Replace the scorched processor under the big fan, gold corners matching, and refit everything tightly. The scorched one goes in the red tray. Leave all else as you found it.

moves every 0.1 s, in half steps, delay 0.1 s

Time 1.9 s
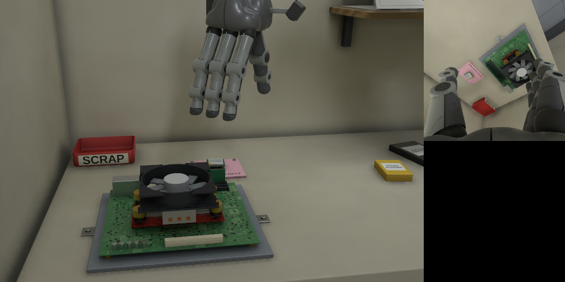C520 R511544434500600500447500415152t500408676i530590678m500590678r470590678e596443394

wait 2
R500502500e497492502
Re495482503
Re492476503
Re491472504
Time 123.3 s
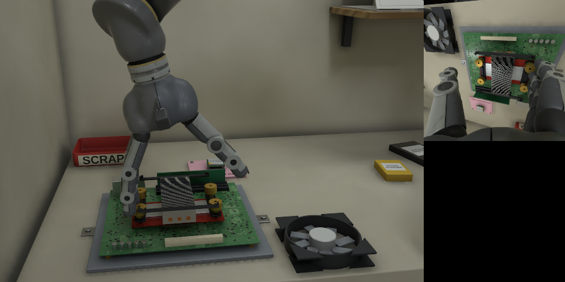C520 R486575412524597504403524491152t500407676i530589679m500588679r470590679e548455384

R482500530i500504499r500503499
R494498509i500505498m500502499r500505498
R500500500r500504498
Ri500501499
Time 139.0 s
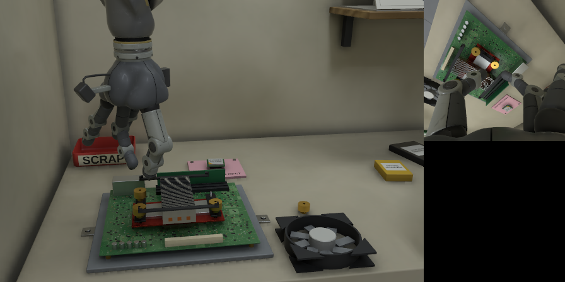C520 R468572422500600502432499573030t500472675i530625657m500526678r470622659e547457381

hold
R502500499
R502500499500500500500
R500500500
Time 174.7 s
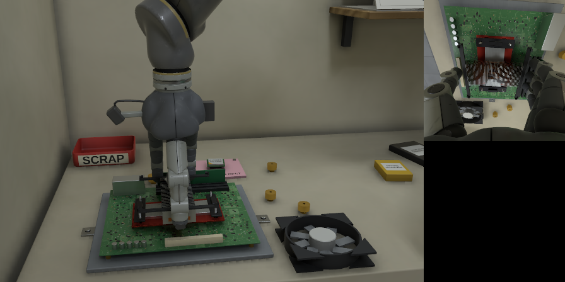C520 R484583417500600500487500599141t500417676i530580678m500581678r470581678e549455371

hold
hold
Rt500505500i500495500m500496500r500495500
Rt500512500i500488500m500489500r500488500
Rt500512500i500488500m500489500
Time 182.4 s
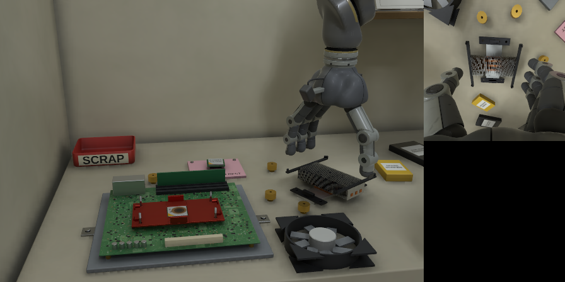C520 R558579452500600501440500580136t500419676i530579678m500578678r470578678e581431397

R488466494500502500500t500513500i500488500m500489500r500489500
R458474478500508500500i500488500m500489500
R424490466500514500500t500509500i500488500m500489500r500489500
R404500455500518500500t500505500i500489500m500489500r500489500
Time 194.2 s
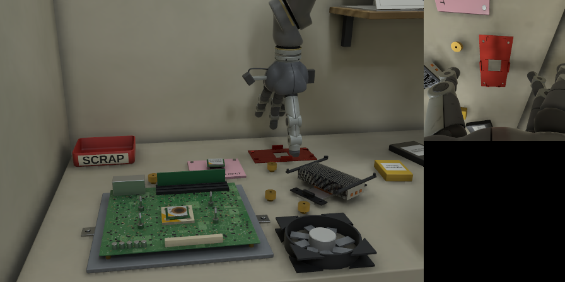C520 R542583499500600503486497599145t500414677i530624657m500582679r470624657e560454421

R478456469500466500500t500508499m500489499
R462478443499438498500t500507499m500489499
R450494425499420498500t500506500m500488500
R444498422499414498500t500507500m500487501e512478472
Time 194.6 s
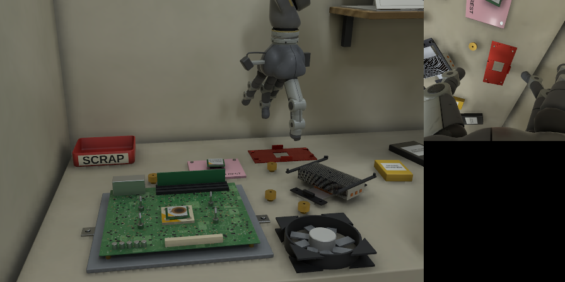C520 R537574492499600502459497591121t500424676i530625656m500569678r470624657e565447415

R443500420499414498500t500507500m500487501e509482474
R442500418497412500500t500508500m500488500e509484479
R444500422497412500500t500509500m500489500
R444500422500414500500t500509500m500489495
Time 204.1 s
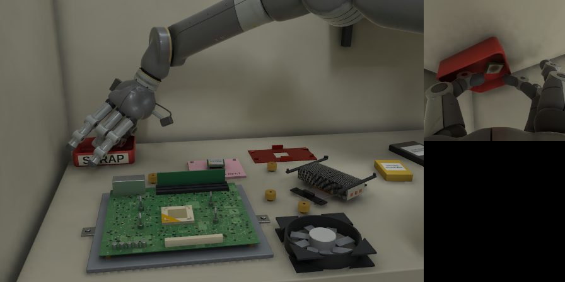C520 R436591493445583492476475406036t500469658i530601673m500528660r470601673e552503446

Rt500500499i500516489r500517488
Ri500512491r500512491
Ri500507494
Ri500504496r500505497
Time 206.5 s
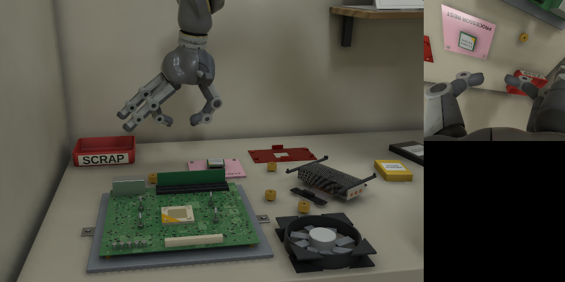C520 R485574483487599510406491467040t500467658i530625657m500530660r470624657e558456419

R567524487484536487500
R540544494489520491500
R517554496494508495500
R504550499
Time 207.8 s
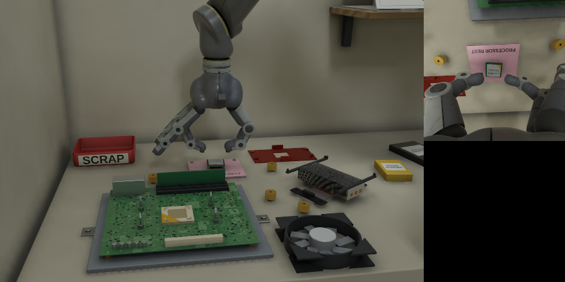C520 R501589479498600500400498496040t500467658i530625657m500531660r470624657e556460422

R500530500e486518500
R500516500e489512498
Re497504500
R500500500
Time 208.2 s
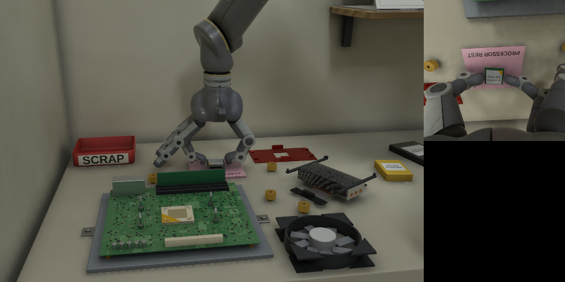C520 R501595479498600500400498496040t500467658i530625657m500530660r470624657e553464422

hold
hold
Rt500506500m500495500
hold
Rm500495500
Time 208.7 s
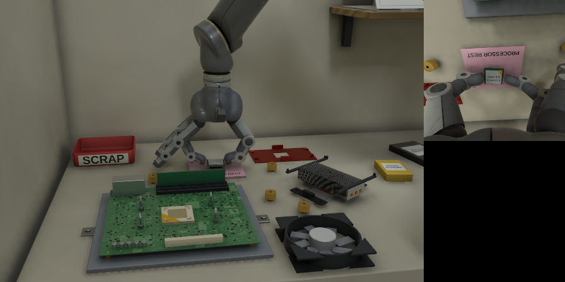C520 R501595479498600500400498496040t500467658i530625657m500530660r470624657e553464422

Rt500503500m500495500
Rt500499500m500497499
Rt500501499i500494505m500495498r500494505
Ri500493506m500495497r500493506
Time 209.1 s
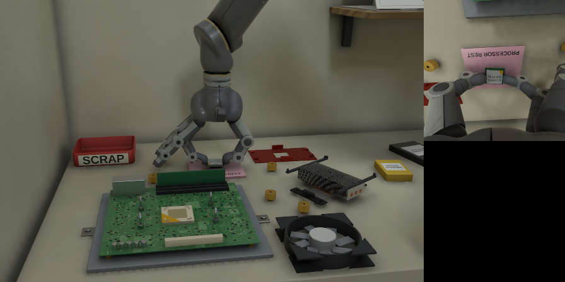C520 R501595479498600500400498496032t500471658i530625657m500526661r470624657e553464422

Rt500503499i500493506m500494498r500492506
Rt500503499i500492506r500492506
Ri500492506r500492506
Ri500492506m500495498r500492505
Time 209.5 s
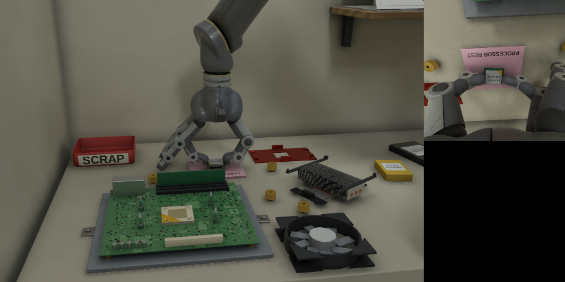C520 R501595479498600500400498496031t500471658i530615664m500525660r470615665e553464422

Ri500504497r500504497
Ri500504497r500504497
Ri500504497r500504497
Ri500504497r500504497
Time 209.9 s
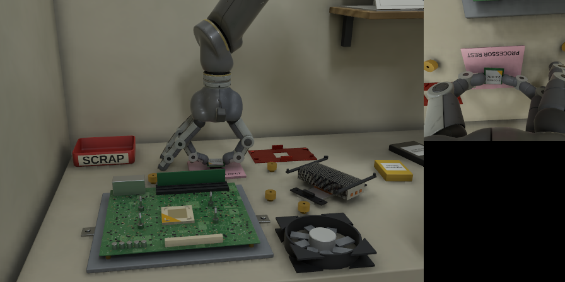C520 R501595479498600500400498496031t500471658i530615664m500525660r470615665e553464422

Ri500504497
Rt500502499r500504497
hold
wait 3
R500494500
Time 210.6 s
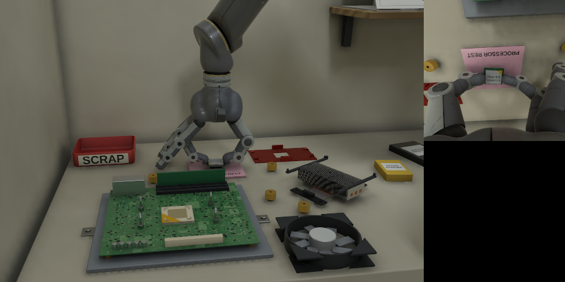C520 R501595479498600500400498496031t500471658i530619662m500525660r470619661e553464422

R500486500
R500474500
R500460500
R500440497
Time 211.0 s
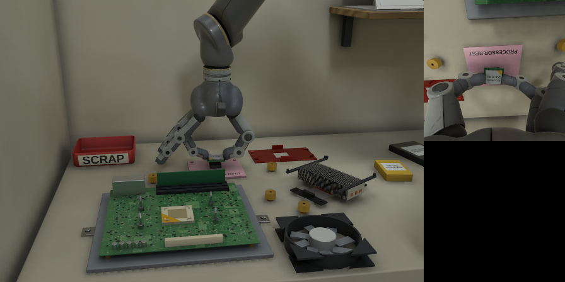C520 R501591479498600500400498496031t500471658i530619662m500525660r470619661e554462421

R499428491
R493432476
R488450455499498498500
R480472426499496498500
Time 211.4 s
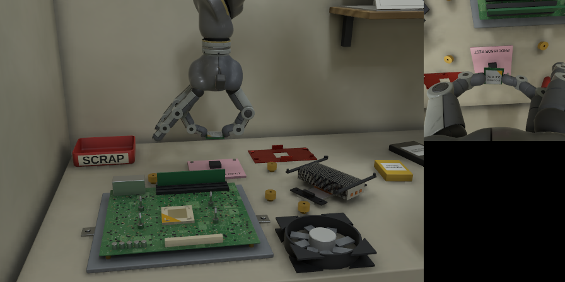C520 R500576476497600500400497496031t500471658i530619662m500525660r470619661e558454417

R472490402500496500500
R470498389502496499500
R469500387499494498500
R469500387499494498500
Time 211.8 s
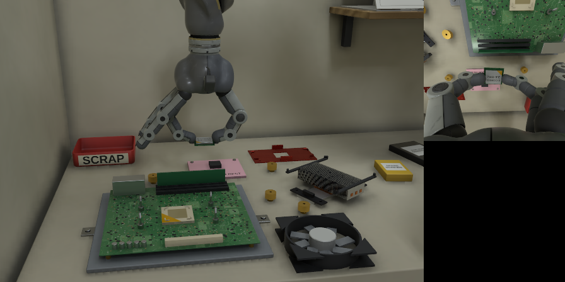C520 R494574453498600500400498493031t500471658i530619662m500525660r470619661e559448406

R470500389500494500500
R467500388e494490443
R471502393498496501500e491496445
R477516416e491504463
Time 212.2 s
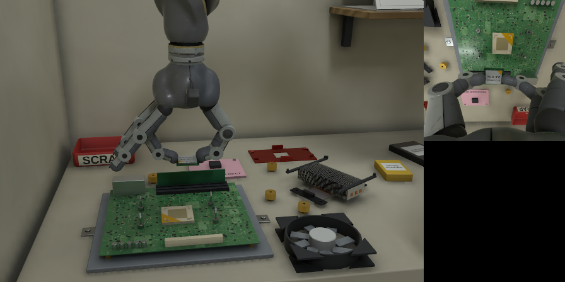C520 R486574428497600500401498489031t500471658i530619662m500525660r470619661e558446394

R485530444500496500500
R491546470
R496556488
R499556496
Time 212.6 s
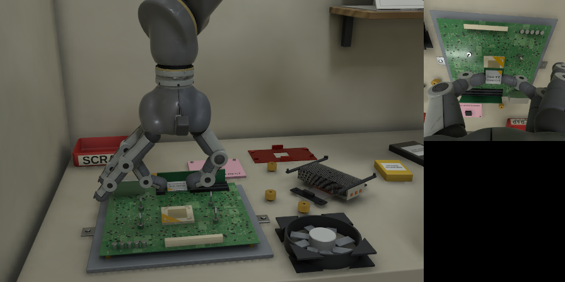C520 R483582417498600500401498487031t500471658i530619662m500525660r470619661e555448387

R500544500
R500522500
R501506502
hold
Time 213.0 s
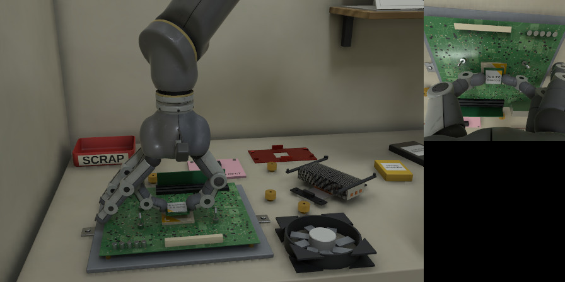C520 R483590417498600500401498487031t500471658i530619662m500525660r470619661e551453389

hold
hold
R500504500
R501508502497500500500
R501510502
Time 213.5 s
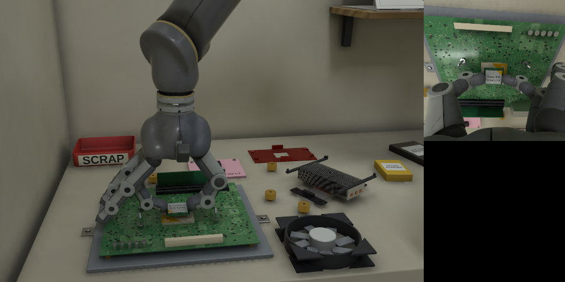C520 R484591417498600500401498487031t500471658i530619662m500525660r470619661e550453389

R500508500
hold
R500502500
hold
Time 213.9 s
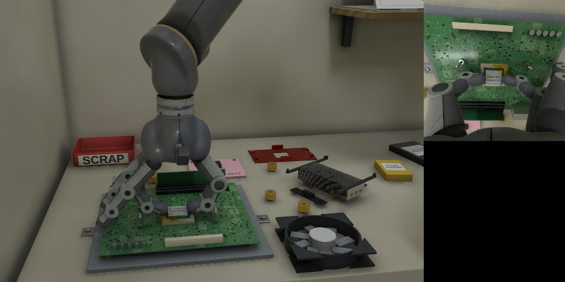C520 R483592417498600499401498487031t500471658i530619662m500525660r470619661e550454390

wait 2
Rt500501500i500502499m500498499r500502499
Rt500500501i500501500m500499500r500501500
Rt500498500m500502500r500499500
Rt500497500i500498501m500503500r500498501
Rt500496500m500504500r500499500
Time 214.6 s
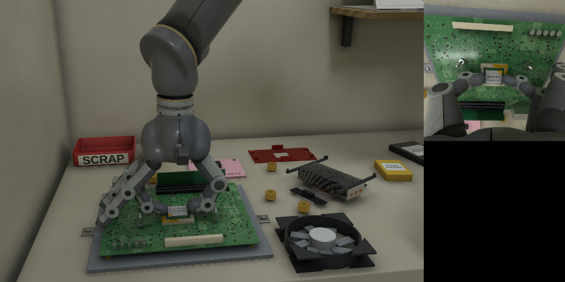C520 R484592417498600499401498487032t500471658i530620661m500526660r470619662e550454390

hold
Rt500497500
Rt500497500
Rm500501500
hold
Rt500500501
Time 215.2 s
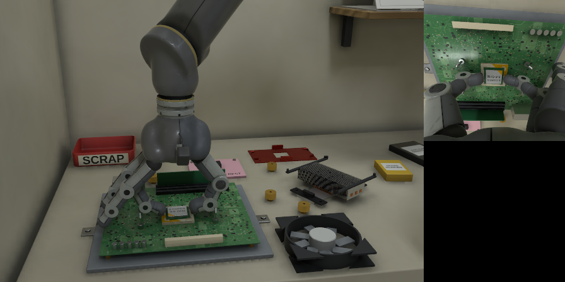C520 R484592417498600499401498487039t500466657i530619662m500529660r470619661e550454390

Rm500501500
hold
R500494500
R500486500
R500472500t500501500i500502498r500502499
R500458500i500504497r500504497
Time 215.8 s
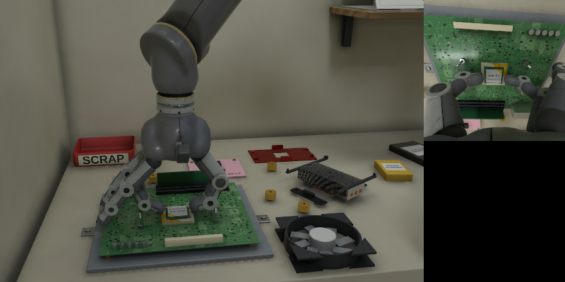C520 R484591417498600499401498487040t500467658i530619662m500530660r470619661e550453390

R500454500i500505496r500504497
R500454500t500501500
R500466500r500502498
R500484500i500501499
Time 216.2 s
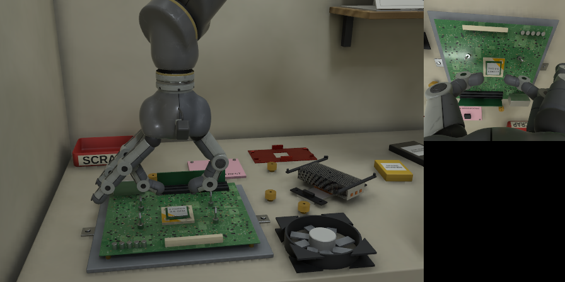C520 R484581417498600499401497487039t500467658i530623658m500530660r470623658e555448389

Ri500501499r500501499
hold
hold
Rt500498502i500499501m500503502r500499501
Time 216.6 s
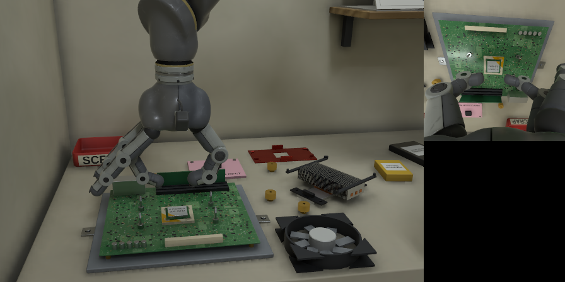C520 R483579417498600499401498487039t500468658i530624657m500530660r470624657e556447389

Rt500488511i500491507m500515512r500491507
Rt500466519i500479515m500537519r500479515
Rt500448516i500471518m500547516r500471518
Rt500452508i500474515m500541507r500474515
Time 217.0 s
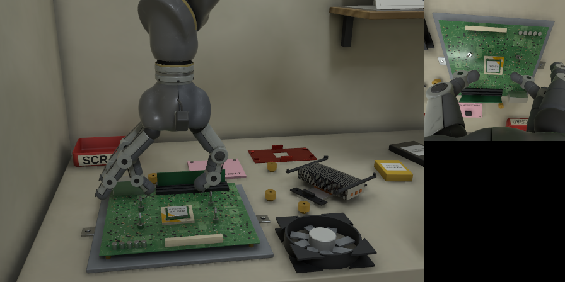C520 R484579417498600499401498487081t500449673i530612666m500554676r470612666e556448389

Rt500472501
Rt500485498m500513499
Rm500507499
Rt500497499
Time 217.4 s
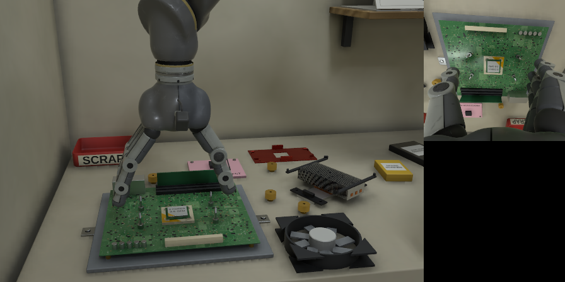C520 R484579417498600499401498487152t500409677i530591678m500588679r470591678e556448389

R501490502t500507499i500491500m500491499r500491500
R502474503500502500500t500511499i500488500m500488500r500488500
R516470523500512500500t500510499i500489499m500489499r500489499
R537480552502528499500t500509499i500490499m500490499r500489499
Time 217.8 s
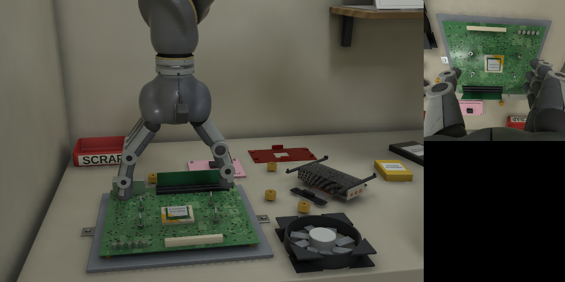C520 R484576418498600499401498489140t500416676i530581679m500580679r470581678e557446388

R554492577500542500500t500508500i500489500m500489500r500489500
R562498588500548500500t500508500i500488500m500488500r500488500e516488518
R565500591500550500500t500507500i500487500m500488500r500487500e511494519
R564500590499550498500t500507500i500489500m500489500r500489500
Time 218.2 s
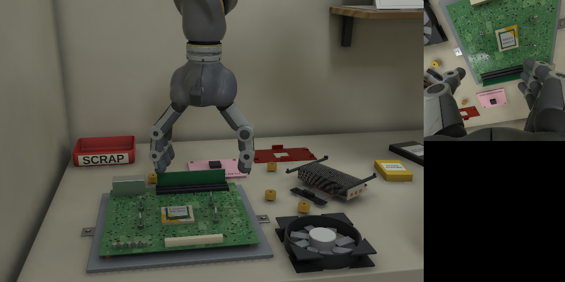C520 R496574435498600500402498521119t500425676i530568678m500567678r470568678e561443392

R566500593500550497500t500507499i500495500m500495500r500495500
R566500593502550499500t500508499i500496500m500496500r500497500
R564500590500550500500t500509499r500498500
R564500590500550500500t500499500i500497500m500497500r500497500
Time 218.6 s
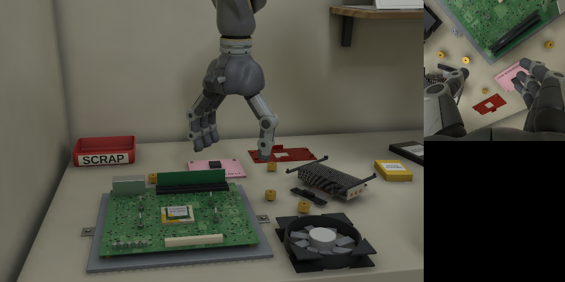C520 R511574456498600500418498557103t500434676i530560678m500560678r470560678e563442398

R565500591502550499500t500502501i500496500m500497500r500496500
R565500591502550499500t500501500i500499500m500500501r500499500
R565500591500548500500t500505500i500499500m500499500r500499500
R565500591500550500500i500502500m500501500r500501500e491522539
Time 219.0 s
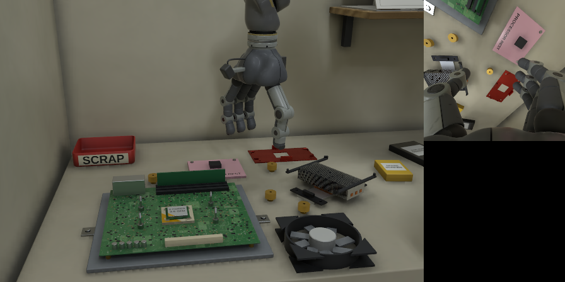C520 R525574476499600501446499584099t500436676i530557678m500558678r470557678e564444406

R564502590500548497500
R557504584502544499500
R547516567500536500500m500501500r500501500
R531534540500522500500
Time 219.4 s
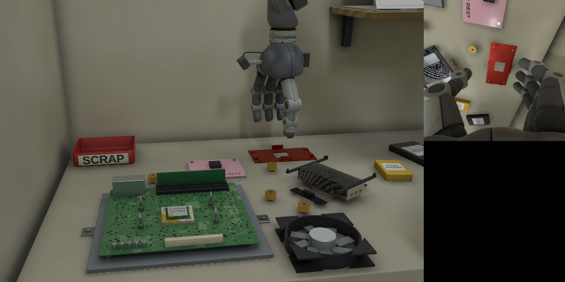C520 R539575496500600501480499598096t500439676i530558678m500558678r470558678e562450415

R510544515502510499500
R501544502
R500530500
R500512500
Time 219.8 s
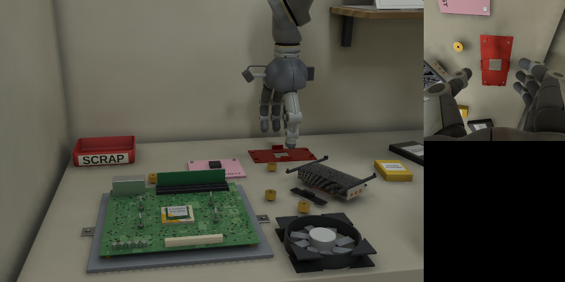C520 R542584499501600501487500599096t500439676i530559678m500558678r470558678e560455421

hold
R499500498
hold
hold
hold
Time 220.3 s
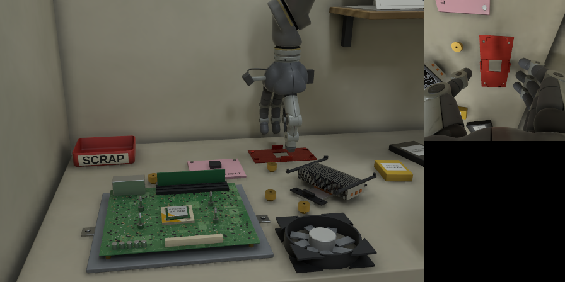C520 R541585499500600501487499599096t500439676i530559678m500558678r470558678e560456422

R500518500
R500536500500500503500
R498542501
R501538502500500500500
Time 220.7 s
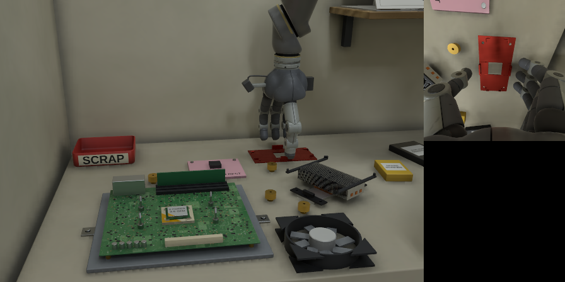C520 R541590499499600501487499599096t500439676i530559678m500558678r470558678e559458423

R500522500
hold
hold
hold
Rt500505500i500495500m500496500r500495500
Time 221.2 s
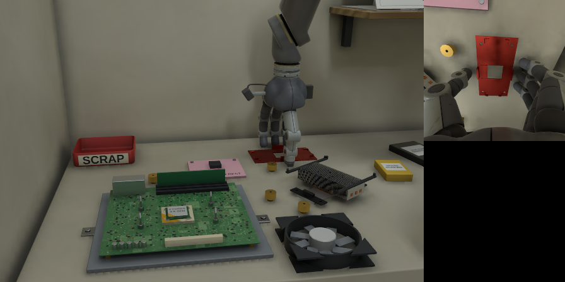C520 R541594499500600501487499599097t500439676i530559678m500559678r470558678e558461425

Rt500512500i500488500m500488500r500488500
Ri500488500r500488500
Rt500510500i500488500m500488500r500488500
Rt500510500i500489500m500501500r500489500
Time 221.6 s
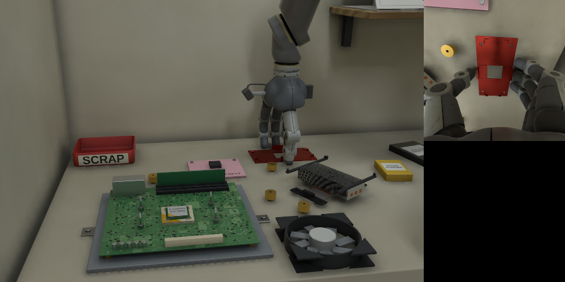C520 R541594499500600501487499599080t500447676i530548678m500550678r470548678e558461425

Rt500499500i500495500m500502500r500495500
Ri500495500r500495500
Rt500502500i500499500m500497500r500499500
Rt500506500i500498500m500495500r500498500
Rt500511499i500497500m500494500r500497500
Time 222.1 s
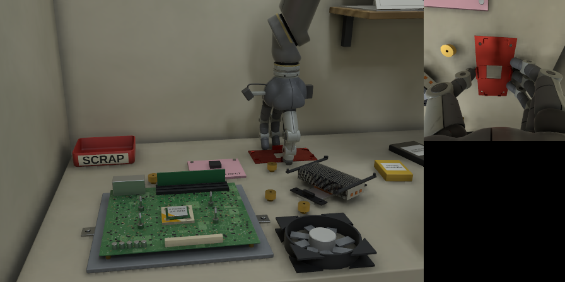C520 R541594499500600501487499599079t500448676i530541678m500550678r470541678e558461425

hold
Rt500510499i500496500m500494500r500496500
Ri500496499m500493499r500496499
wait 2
R501492502
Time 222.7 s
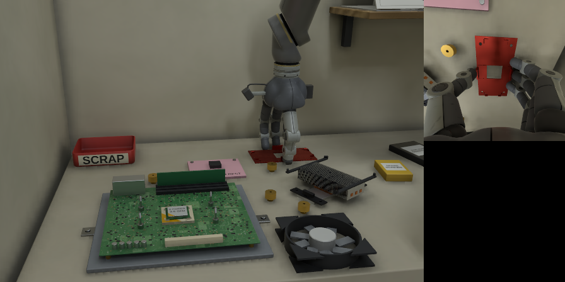C520 R541594499500600501487499599076t500450676i530540678m500549678r470540678e558460425

R500478500
R500454500
R500434497
R496428491
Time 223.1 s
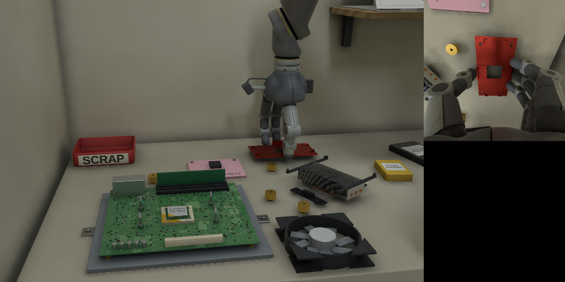C520 R541589499500600501486499599076t500450676i530540678m500549678r470540678e559458423

R486436480
R466458455
R450478430e488480442
R439490414e484484436
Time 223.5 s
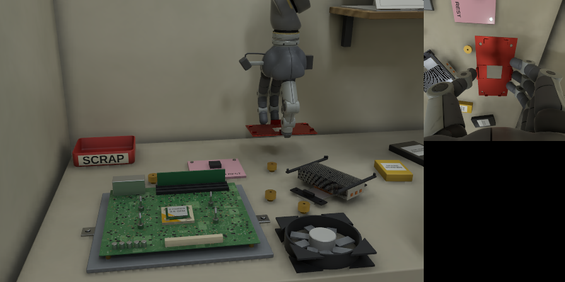C520 R538575494499600501487499599076t500450676i530540678m500549678r470540678e562450416

R435496409e487488436
R436500406
R435500404
R435500404
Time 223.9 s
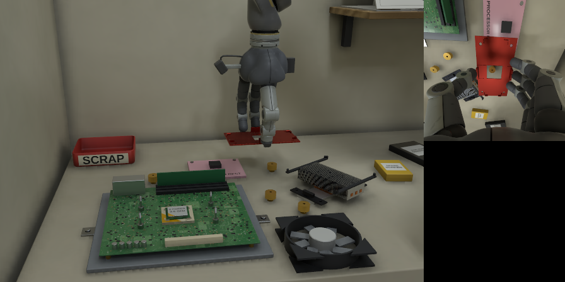C520 R524574474500600501487499599076t500450676i530540678m500549678r470540678e559447401

R433500405
R434500407
R435500404
R435500404
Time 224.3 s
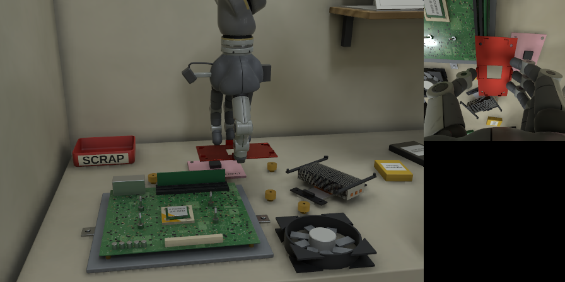C520 R509574452500600501487499599076t500450676i530540678m500549678r470540678e557446388

R435500404e487510443
R434500407e487514443
R435500409
R443506420
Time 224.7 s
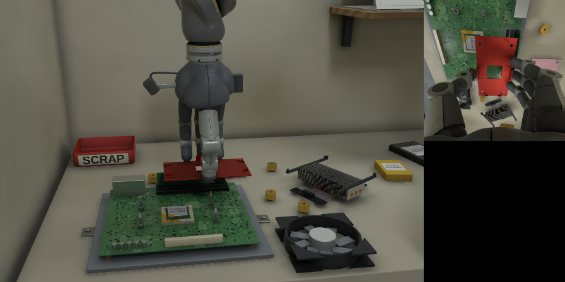C520 R494574431500600501487499599076t500450676i530540678m500549678r470540678e554448376

R457514435
R476526463
R492532489
R500522500
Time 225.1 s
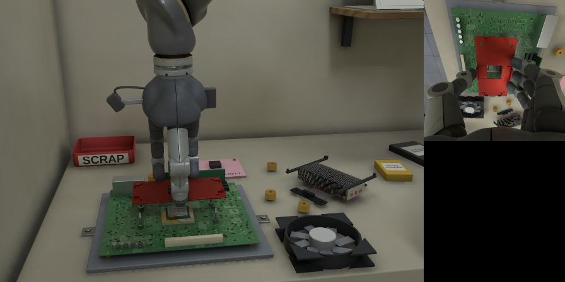C520 R484577416500600501487499599076t500450676i530540678m500549678r470540678e551453369

hold
R501498502
hold
hold
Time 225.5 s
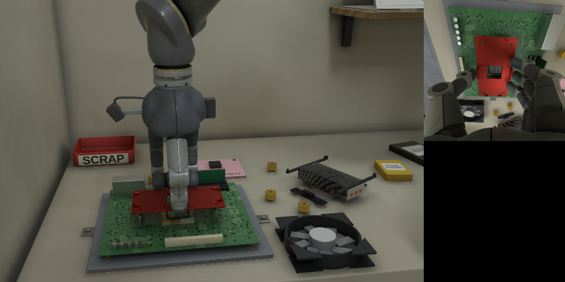C520 R484580416500600501487499599076t500450676i530540678m500549678r470540678e550454369

hold
hold
R500506503501500502500
R498512504
R500514503
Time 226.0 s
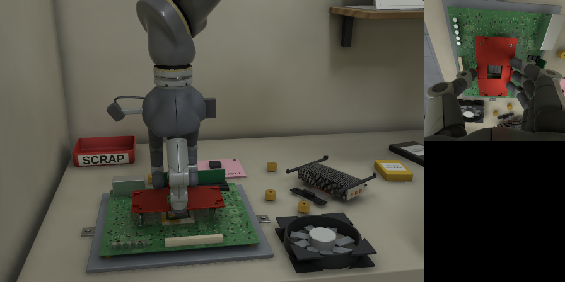C520 R484581417499600501487499599076t500450676i530540678m500549678r470540678e550454369

R498514501
R500514500
R500514500
R500516500
